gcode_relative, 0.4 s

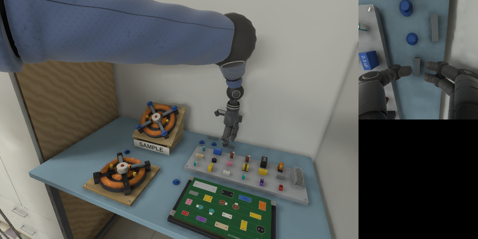R 975 -432 32, 0 0 -100, 100 5 0, 25, tips 0 -25 159, 15 23 160, -15 23 161. Base. Camera 87 -697 583, 76 48 -44, 54 -84 1

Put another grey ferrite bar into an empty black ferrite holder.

G91 G1 X-0.2 Y-4.7 Z-2.6 A-0.1 B0.4 C1.6 S25.3
